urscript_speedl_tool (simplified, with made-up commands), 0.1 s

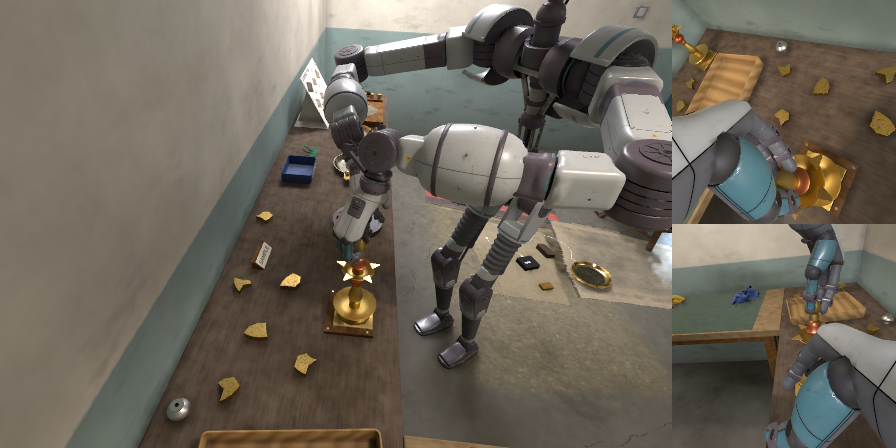R 157 617 868, 57 81 -18, -31 0 -95, 29, tips 21 24 153, 22 92 155, 9 54 93. L 77 581 668, 24 93 29, 58 -37 72, 21, tips 21 -34 153, 34 -74 155, 9 -77 155. Base. Camera 839, 2 61 79, 100 -4 0

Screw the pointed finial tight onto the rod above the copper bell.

right: speedl(in_tool([0.000, 0.000, 0.000, 0.00, 0.00, 0.00]), a=5)
right: rq_move(193)
right: set_thumb([0.000, 0.000, 0.000])
right: set_index([0.000, 0.000, 0.000])
right: set_middle([0.000, 0.000, 0.000])
left: speedl(in_tool([0.009, 0.005, 0.003, -0.03, -0.71, 1.71]), a=5)
left: rq_move(242)
left: set_thumb([0.000, 0.000, 0.000])
left: set_index([0.000, 0.000, 0.000])
left: set_middle([0.000, 0.000, 0.000])
set_base([0.000, 0.000, 0.00])
